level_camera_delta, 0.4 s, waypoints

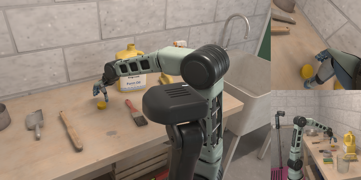R -171 610 891, -1 100 0, -76 0 65, 72, tips 13 -3 104, 18 82 106, 3 82 105, -10 83 102, -24 83 88. Camera 1560, 0 54 84, 100 -1 0

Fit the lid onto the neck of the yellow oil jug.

R497531502500500500484t500510500i500493500m500491500r500491500l501492503
